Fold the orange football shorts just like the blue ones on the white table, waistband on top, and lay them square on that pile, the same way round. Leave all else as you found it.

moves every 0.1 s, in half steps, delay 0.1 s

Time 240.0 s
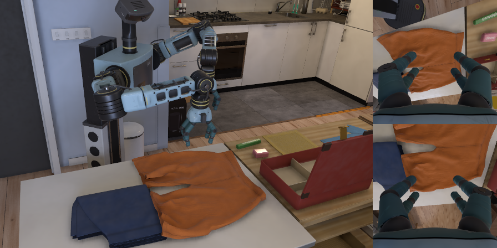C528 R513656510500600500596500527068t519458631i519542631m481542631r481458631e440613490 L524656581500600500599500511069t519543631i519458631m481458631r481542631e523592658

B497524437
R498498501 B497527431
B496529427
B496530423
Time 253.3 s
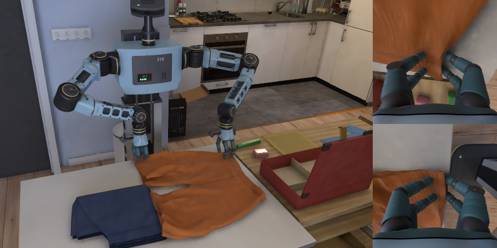C528 R454722572504599490463511592015t519493624i519524630m481525630r481502621e385639553 L554721588506599485464516592033t519524631i519475631m481475631r481523631e581631656

R510502470t500494506i500481495m500483496r500489509 L504508493496500499500t500492498i500514496m500514496r500486496
R510504470490502498500t500493505i500482496m500484497r500488509 L504508491t500484495i500525491m500525491r500475491
R510506470490500498500t500491504i500487498m500488498r500485507 L504508491496500499500t500479492i500530486m500530486r500469486
Rt500489503i500493499m500492499r500482506 L502504490t500486495i500519492m500519492r500481492
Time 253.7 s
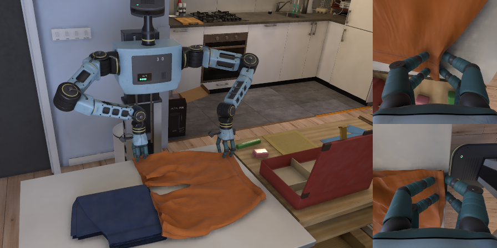C528 R454722572505599488463513592017t519492628i519526631m481526631r481500625e384639553 L554722588507598483464519592015t518517629i519486628m481487628r481513628e581631656

Rt500489502i500494499m500493499r500483504 Lt500495499i500505499m500509497r500491497
R505510479t500492502i500491499m500490499 Lt500498501i500501501m500504500r500496500
Rt500496501i500487498m500486498r500493501 Lt500500501i500498502m500502500r500498500
Rt500504499i500488497m500489497r500507498 Lt500501501i500497502m500500501r500500501
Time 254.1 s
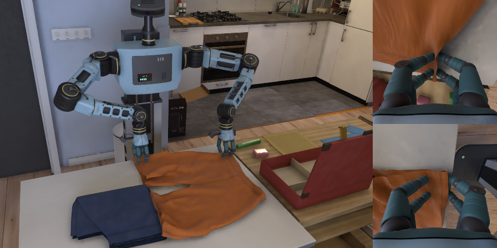C528 R454721570505599487463514592036t519480631i519532632m481533632r481482630e385639553 L554722587507598481464520591002t519511628i519493626m481491628r481509627e581631656

Rt500513496i500476493m500477494r500520493 Lt500501501i500497502m500499501r500501501
Rt500521491i500464486m500465487r500531485 Lt500502501i500496502m500498501r500502501
Rt500519491i500460484m500461485r500528484 Lt500502501m500498501r500502501
Rt500510496i500466488m500466489r500515493 L501502496t500502501i500497501m500498501r500502501
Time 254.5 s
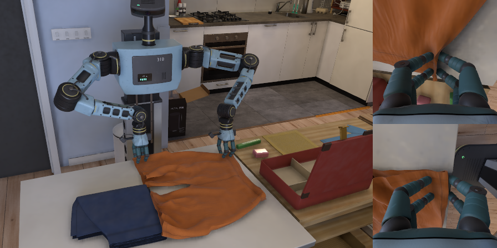C528 R454721571505599487463513592024t519491627i519531631m481531631r481496625e385639553 L554722587507598481464520591006t518512629i519490629m481490629r481510629e581631656

Rt500498502i500476493m500477494r500497504 L502504492i500497501m500497501r500502501
Rt500493506i500482496m500483497r500488510 Lt500501501r500502501
Rt500492506i500486498m500487498r500486510 L502506490m500498501
Rt500493504i500488498m500489499r500488507 Lt500501501
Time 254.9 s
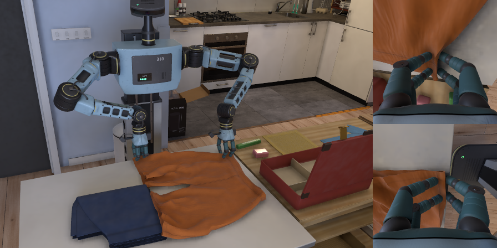C528 R454722572505599487463514592014t519497625i519527631m481528631r481506622e385639553 L554722587507598481464520591010t518514630i519487630m481488630r481512630e581631656

Rt500495502i500489498m500490498r500492504 Li500499501
Rt500496501i500489498m500490498r500494502 L501506494500500498500r500501501
Rt500497501m500489499r500496502
R504508485t500497501i500488499m500489499r500495502 L502504492502500499500t500502500i500498500m500498500r500502500
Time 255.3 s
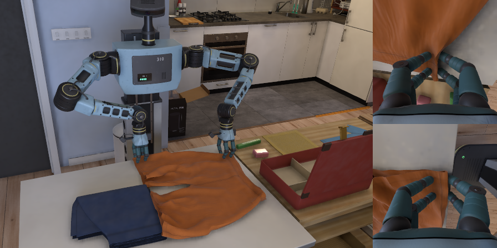C528 R454721571505599487463514592024t519491629i519531632m481532631r481495628e385639553 L554722587507598481464520591012t518514630i519486630m481486631r481513630e581631656

R503506488498502500500t500493501i500489499r500491502 L502504490504500501500r500503500
R501504490500502500500t500488501i500493499m500492499r500484501 L503502486506500501500t500508501i500493501m500492501r500509501e500490484
R500502492502502500500t500491501i500490500m500489500r500487501 L503500486506500501500t500504501i500496500m500496500r500505501
R499500496502502500500t500490500i500494499m500493499r500487500 L503500488506500501500t500509501i500493500m500493500r500510501
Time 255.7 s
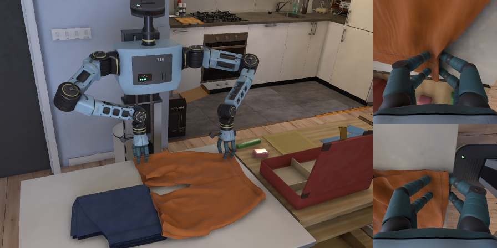C528 R454721570505599488463513592033t519483631i519532632m481533632r481486631e385639553 L555722586506598483464518592016t518516630i519484631m481484631r481515630e581631655

R499498498504500501500t500494500i500492499m500491499 L502500492506500501500t500506501i500497500m500497500r500507501
R499498498504500501500t500493500i500494499m500493499r500492500 L502500492506500501500t500508500i500496500m500495500r500509500
R498496500504500501500i500494498 L501500496506500501500t500507500i500497500r500508500
R500496500506500501500t500495500i500496498m500494498r500495500 L500500498506500501500t500506500r500507500
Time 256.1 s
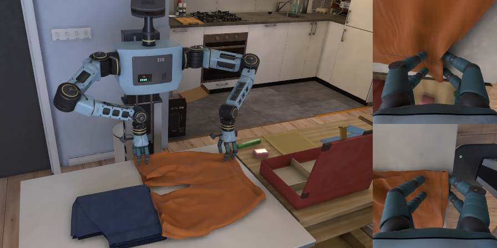C528 R454721570504600491463510593042t519473631i519532632m481533632r481474631e384639553 L555721584505599486464515592028t518523631i519478631m481478631r481522631e581630652

R500496500505500503500 L500500498506500501500r500505500
R500498500507500504500i500499499 L500500498507500504500t500501500i500503499m500503499r500499500
R500500502507500504500i500503500m500502500 L500500498511500505500t500493499i500512497m500511497r500488498
R498502501510500502500i500503501m500504501 L500502500513500505500t500485496i500521493m500520493r500477494
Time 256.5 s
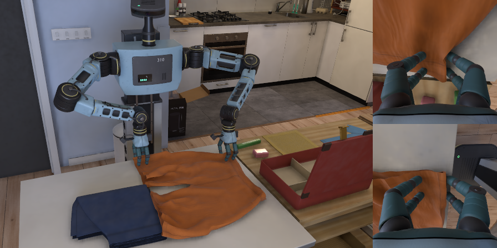C528 R454721570502600494463506593043t519469631i519528630m481528630r481469631e385638553 L556721584504599490464511593036t518528631i519476631m481476631r481528631e581629650

R498502501510500502500i500503501 L500502500514500503500t500481494i500526489m500526489r500472489
R498504500510500502500 L500504500514500503500t500487496i500517493m500517493r500481493
R500506500510500502500 L499504498513500505500t500495500i500505500m500505500r500494499
R500506500 L498504500t500500502i500498503m500501502r500499501
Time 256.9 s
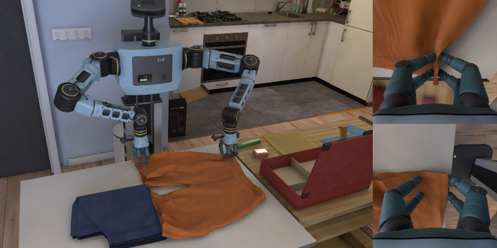C528 R454721570500600500463501593047t519468631i519531631m481531631r481469631e385638553 L556722584501600497464503593001t518513627i519496625m481493626r481510626e580630647

Lt500501502i500496503m500499502r500501502
Li500496503m500498502r500502502
R498504501502500500500 Lt500501501i500496502m500497502
Rr500499501 Lt500501501i500496502m500497502r500502501
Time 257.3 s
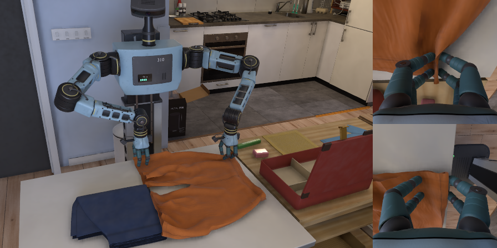C528 R454721570500600502463498593047t519469631i519532631m481531631r481469631e385639553 L556722584499600501464499593006t518515629i519493628m481492628r481512629e580630646

Lt500501501m500496502r500502501
Rr500499501 Lt500501501
Li500497502m500496502
Rt500499501
Rt500502500i500496499m500496499r500503499 L500500500t500501500i500496501m500495502r500502500
R500504500t500507499i500489498m500489498r500511498 Lt500505501i500490502m500490503r500506501
R500504498500500500500t500513497i500480495m500480495r500520495 L500498500t500508500i500485502m500485502r500510501
R500504498498500500500t500519495i500473491m500473491r500528491 L500496502t500515500i500479502m500478502r500516501
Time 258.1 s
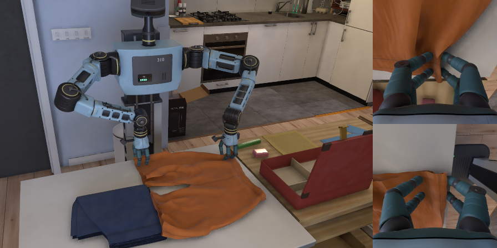C528 R454721570500600502463498593038t519472630i519526630m481526630r481473630e385639553 L556722584499600501464499593015t518519631i519488630m481489629r481517631e580630646

Ri500480493m500480493r500521493 L499496504498500500500t500507500i500485501m500484502r500509500
R500500498498500500500t500508499i500491498m500491498r500509498 Lt500512500i500478500m500478501r500513500
R500498498498500500500t500501501i500500502m500498501r500502501 L499498504i500481499m500481500
Rt500496502i500507504m500505503r500495503 Li500483499m500483499
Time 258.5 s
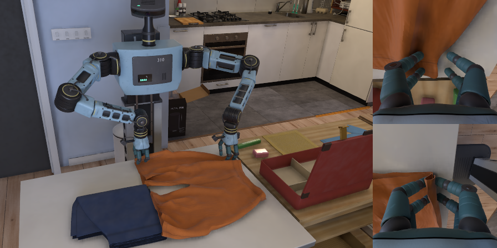C528 R455722569500600501463499593004t519487627i519507625m481509626r481491626e385639553 L556721584499600501464499593047t518532631i519468631m481468631r481531631e580630646

R499500498498500500500t500492503i500513505m500511504r500489504 L498498501i500489499m500488499
R499500496t500490503i500515505m500514504r500486504 L498498501i500501500m500494499
R499500496496500499500t500494502i500510503m500510503r500490503 L497498503i500506501m500501500
Rt500496502m500505502 Li500507501m500507501
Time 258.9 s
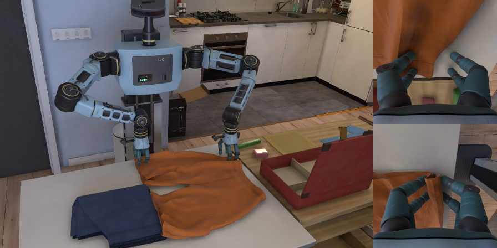C528 R455722569500600500463500593023t519480630i519519630m481519630r481482630e385639553 L556721584499600500464499593062t518536631i519458630m481455630r481535631e580630647

R500502498t500501500i500497499m500497500r500502500 Lm500509501
R500502498t500508498i500486496m500487496r500512496 L497498503i500503500
R501502496t500516494i500474489m500474489r500525490
Rt500523489i500466481m500466481r500534481
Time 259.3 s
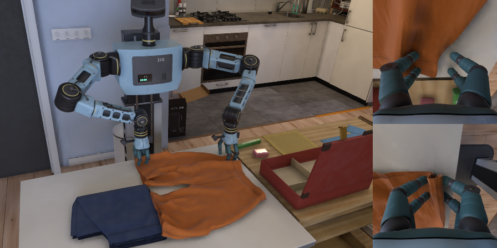C528 R455722568500600499463501593016t519483630i519515629m481515629r481485629e385639553 L555721584499600500464499593056t518536631i519463631m481463631r481535631e580629647

R500500498t500520490i500472483m500472483r500528483
R500498498498500500500t500514494i500480490m500478488r500522488
R499498496t500516493i500478488m500475486r500525486 L499500504
hold
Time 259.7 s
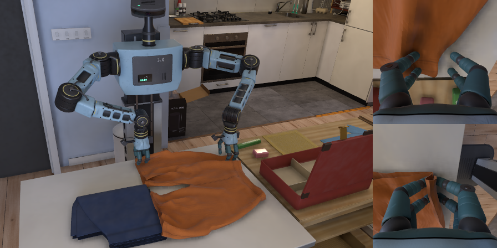C528 R455722568500600499463502593002t519488628i519506626m481509627r481492627e386639553 L555721585499600500464499593056t518536631i519464631m481464631r481535631e580629647

R499500496t500521489i500472481m500469479r500531479 L497502503
Rt500522489
R500500498t500523488i500471479m500468477r500533477
Rr500533476 L500502502
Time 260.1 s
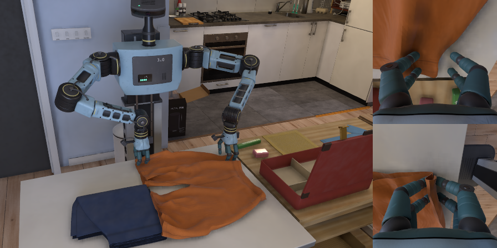C528 R455722567500600498463502593001t519488628i519506627m481509628r481492628e386638553 L555721585499600500464499593056t518536631i519464631m481464631r481535631e580630647

R500498500t500523487i500470478m500467476
R500498500 L500502502
L498504501m500501500
hold
R500500500 L500504502
L500504502500500500500
Lm500501500
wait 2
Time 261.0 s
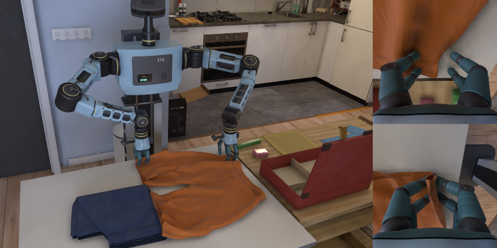C528 R456722566500600498463502593001t519489628i519506627m481509628r481492628e386638553 L555722585500600500464500593055t518536631i519464631m481464631r481535631e580630647

L500504500502500500500t500499500i500501500m500502500r500499500
L500504500504500501500
L500504498506500501500t500495499i500507499m500507499r500493499
L500504498t500496500i500503500m500504500r500497500
L501504496t500492499i500512499m500512499r500488498
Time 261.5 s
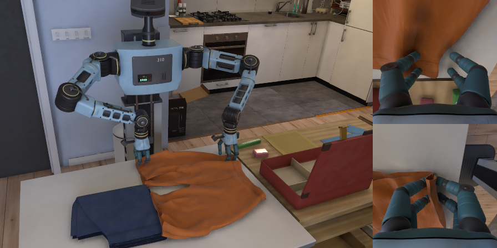C528 R456722566500600498463502593001t519489628i519506627m481509628r481492628e386638553 L555722584500600500464500593053t518535631i519466631m481465631r481534631e580630647

L501504496t500497501i500502501m500503501r500498501
L501504496t500494499i500510499m500510499r500490498
L501504496t500499501i500500501m500501501r500500501
L501504496t500494499i500509499m500509499r500490498
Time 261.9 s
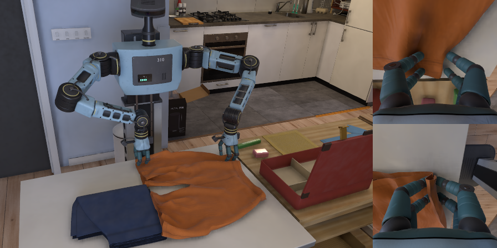C528 R456722566500600498463502593001t519489628i519506627m481509628r481492628e386638553 L556722583500600501464499593039t518528631i519473630m481472630r481527631e580630645

L501504496t500488497i500517496m500517496r500483495
L501504496t500484495i500521493m500522493r500478492
L500504498t500488497i500517495m500517495r500483495
L500502498t500495500i500506499m500506499r500494499
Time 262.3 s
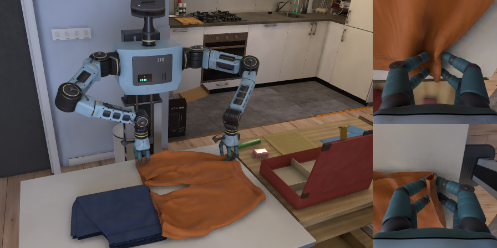C528 R456722566500600498463502593001t519489628i519506627m481509628r481492628e386638553 L556722582499600502464498593014t518517628i519487627m481486627r481512627e580630644

R498498501 L501500496i500499502m500501502r500499502
Lt500502502i500495503m500498502r500502502
L503500497t500505502i500491504m500494503r500507503
L503500497t500507502i500488504m500490503r500510503
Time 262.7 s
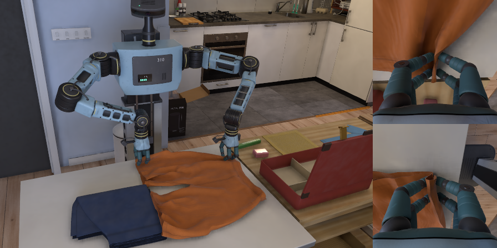C528 R456722566500600498463502593001t519489628i519506627m481509628r481492628e386638553 L556722582499600502464498593005t518513628i519492627m481490627r481509627e579630644

L501500496t500504502i500491504m500491504r500508503
L501502496i500491503m500491504
R500500500 L501502496498500500500i500495502m500494503
L501504496t500493498i500509498m500508498r500489497
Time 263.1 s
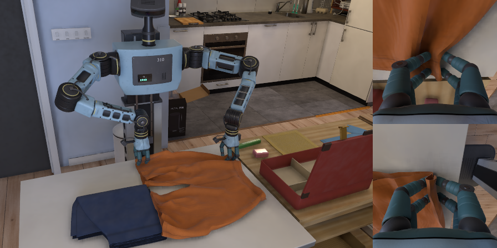C528 R456721566500600498463502593001t519489628i519506627m481509628r481492628e386638553 L557722581499600502464498593018t518519631i519485630m481485630r481518631e579630643

L503504497t500485494i500522491m500520491r500477490
L501504496t500477489i500532482m500531482r500466481
L501502496498500500500t500480490i500529482m500529483r500471482
Lt500483492i500524485m500526485r500474484
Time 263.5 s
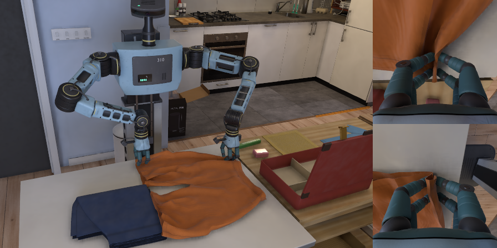C528 R456722566500600498463502593001t519489628i519506627m481509628r481492628e386638553 L557722580499600501464499593000t518511628i519494627m481492628r481509628e579630643

L500500498t500480489i500527481m500529481r500470480
Lt500478488i500530478m500532477r500467477
L500500498t500478487i500531477r500466476
Lt500477487m500533476r500466475
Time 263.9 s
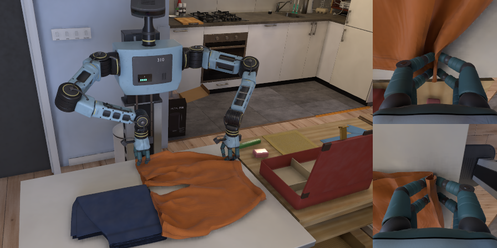C528 R456722566500600498463502593001t519489628i519506627m481509628r481492628e386638553 L557722580500600501464499593000t518511628i519495627m481492628r481509628e579630643

hold
hold
L500500500
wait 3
R500488500 L498494500
R500478500 L498486500
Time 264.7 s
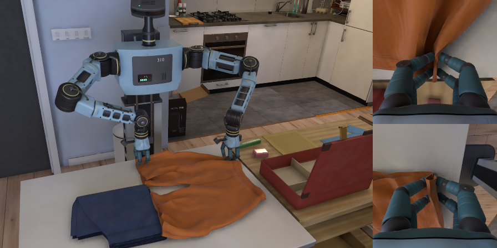C528 R456722566500600498463502593001t519489628i519506627m481509628r481492628e386638553 L558722579500600500464499593000t518511628i519495627m481492628r481509628e579630643

R500468498 L500480500
R499464496502500500500e497478497 L500476502
R501462494 L500474502
R502460492 L498474501
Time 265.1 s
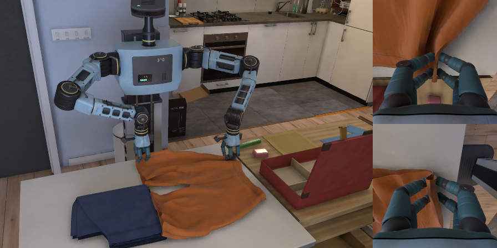C528 R456717566500600498463502593001t519489628i519506627m481509628r481492628e385636553 L558719579500600500464500593000t518511628i519495627m481492628r481509628e579630644

R502460492502500500500 L498474500
R502458490504500501500 L500474500
R503456488 L500472500
R505454487 L498472500
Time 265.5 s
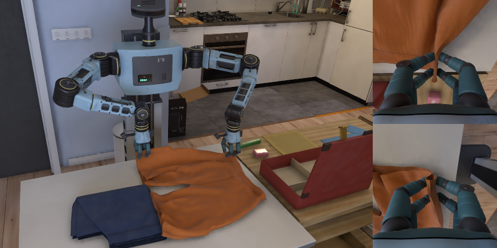C528 R457710564500600500463500593001t519489628i519506627m481509628r481492628e384633552 L558715579500600500464500593000t518511628i519495627m481492628r481509628e580628645

R504452485 L499470498
R506450483 L501468496
R507448479 L501468494
R508448475 L502466492
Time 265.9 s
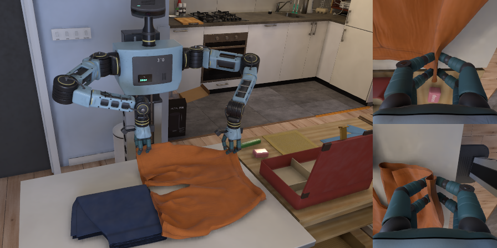C528 R458703561500600500463500593001t519489628i519506627m481509628r481492628e384630552 L558711578500600500464500593000t518511628i519495627m481492628r481509628e580627646

R509448473 L502468492
R509448471 L502466490
R510448470 L503466488
R512450468e509474498 L504464485e497484489
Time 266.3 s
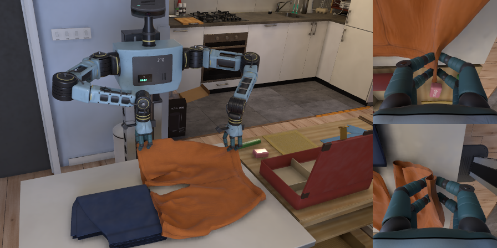C528 R459694557500600500463500593001t519489628i519506627m481509628r481492628e384626552 L558706577500600500464500593000t518511628i519495627m481492628r481509628e580625646

R513452464 L504464483
R514452460 L505464479
R515452456 L506464475
R515454456 L507464473
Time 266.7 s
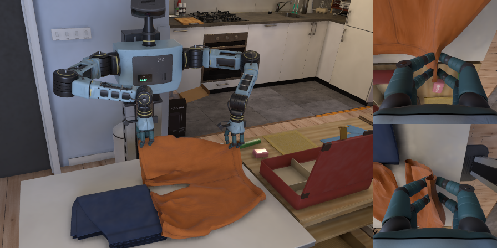C528 R462687551500600501463499593001t519489628i519506627m481509628r481492628e385622552 L559700574500600500464499593000t518511628i519495627m481492628r481509628e580623645

R516458455 L509466473
R518460455 L509470471
R518466455500500500500 L509474471
R516468453502500500500 L509476471502500500500
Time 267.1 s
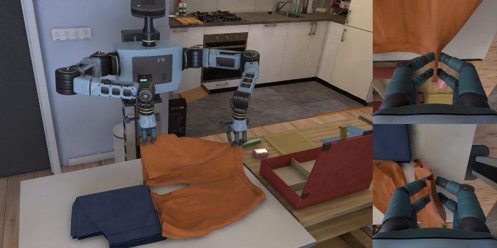C528 R465680543500600501463499593001t519489628i519506627m481509628r481492628e388620551 L561695569500600501464499593000t518511628i519495627m481492628r481509628e579622642

R516470453504500501500 L509478471504500501500
R515472450504500501500 L509478471506500501500
R516476453504500501500 L510480470506500501500
R517478451504500501500e538492495 L510482470506500501500
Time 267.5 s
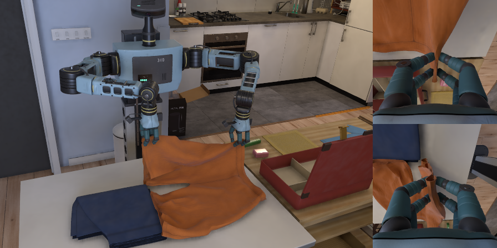C528 R468675535499600503463497593001t519489628i519506627m481509628r481492628e393619550 L563692564499600503464497593000t518511628i519495627m481492628r481509628e577621637

R516480453506500501500e542488496 L509484471506500501500
R516484455506500501500 L507486471
R513486456506500501500 L509488473506500501500
R514488460505500503500 L507490471506500501500
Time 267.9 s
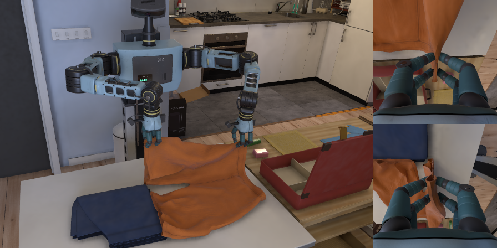C528 R471673527498600507463493593001t519489628i519506627m481509628r481492628e399617550 L565689559498600506464493593000t518511628i519495627m481492628r481509628e575620632

R514490460505500503500 L507492473508500502500
R514494462505500503500 L507494473508500502500
R513494464506500501500 L508494475508500502500
R510496468506500501500 L508496477506500501500
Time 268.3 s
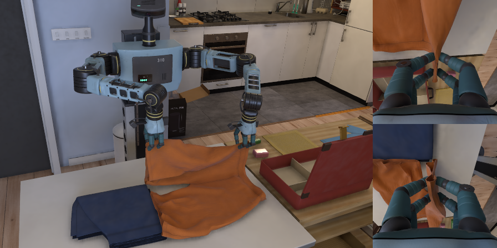C528 R473671521496599511464488592001t519489628i519506627m481509628r481492628e406618550 L566688554496599511464489593000t518511628i519495627m481493628r481509628e571621625

R506496477 L504496485
hold
L499498498500500500500
hold
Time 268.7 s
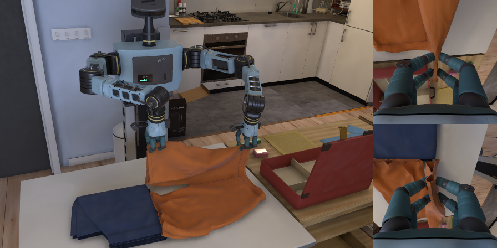C528 R475671517495599513464486592001t519489628i519506627m481509628r481492628e411618550 L567688552495599513464486592000t518511628i519495627m481493628r481509628e569621621

hold
hold
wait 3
R497498503 L499498506 B501500500
R499498506 L498498508 B502500500
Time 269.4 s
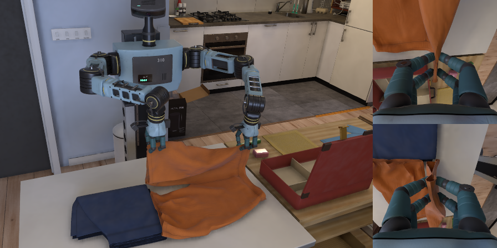C528 R475671517495599513464486592001t519489628i519506627m481509628r481492628e411618550 L567688551495599513464486592000t518511628i519495627m481493628r481509628e568621621

R498500510 L498498510 B503499500
R497500512 L497498512 B504499500
R494498515 L495498513 B505499500
R494498517 L494498517 B506499500
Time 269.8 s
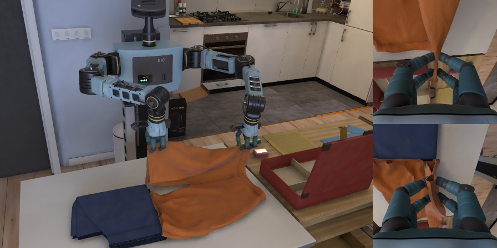C528 R475671517495599513464486592001t519489628i519506627m481509628r481492628e411618549 L567688551495599513464486592000t518511628i519495627m481493628r481509628e569621621

R495498521 L495498519 B507499500
R494498523502500500500 L494498523 B508499500
R494498525 L495498526 B509498500
R493500527 L494498530 B510498500
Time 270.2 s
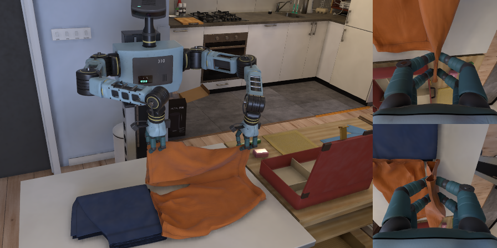C528 R475671516495599513464486592001t519489628i519506627m481509628r481492628e410618546 L567688551495599513464487592000t518511628i519495627m481493628r481509628e572621620

R493500529 L492498531502500500500 B511498500
R492500531 L492498533 B512498500
R491498535 L491498535e511490521 B512498500
R491498537 L491498535 B513498500
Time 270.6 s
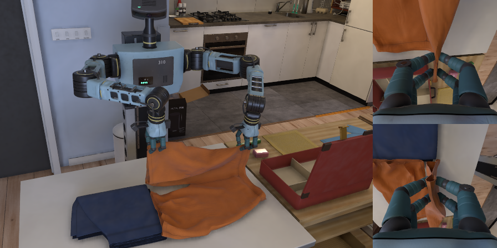C528 R475671516495599513464486592001t519489628i519506627m481509628r481492628e408618541 L567688551495599513464486592000t518511628i519495627m481493628r481509628e575621620

R490498539e481490501 L490498539 B514497500
R491498541e485492500 L490498541 B515497500
R490498541 L491498541 B515497500
R489498543 L491498543 B515498500
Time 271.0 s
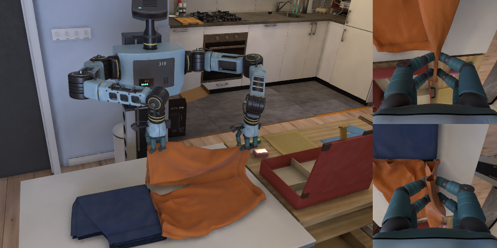C528 R475671516495599513464486592001t519489628i519506627m481509628r481492628e405617535 L567688551495599513464486592000t518511628i519495627m481493628r481509628e579619618

R489498545 L490498545 B515497500
R490498545 L490498545 B516497500
R488500546 L489498545 B517497500
R489500545 L489498545 B517497500
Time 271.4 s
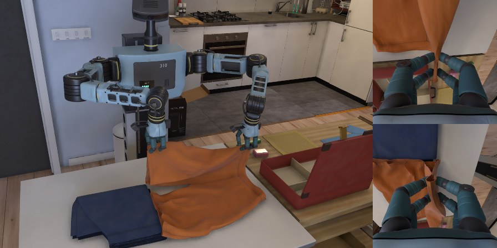C528 R475671516495599513464486592001t519489628i519506627m481509628r481492628e403617528 L567688551495599513464486592000t518511628i519495627m481493628r481509628e582619618

R490500547 L490500547 B517497500
R490498547 L489498549 B517497500
R489498549 L489498549 B517497500
R488498546 L490498547 B516497500
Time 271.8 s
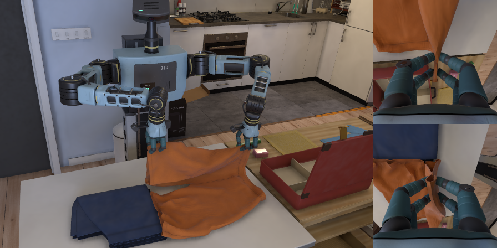C528 R475671516495599513464486592001t519489628i519506627m481509628r481492628e402617521 L567688550495599513464486592000t518511628i519495627m481493628r481509628e586619617

R488500546 L488498546 B516497500
R488498546e487492503 L488498546 B517497500
R488498546 L488498546 B517497500
R490498545 L491500543 B516497500
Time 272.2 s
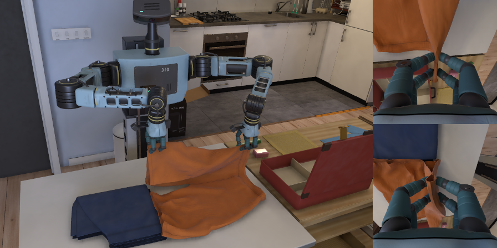C528 R475671516495599513464486592001t519489628i519506627m481509628r481492628e401617514 L567688551495599513464486592000t518511628i519495627m481493628r481509628e589620617

R491498543 L491498543 B515497500
R491498543 L489498543 B515498500
R490498541 L489498543 B514498500
R490500539 L490498541 B514497500
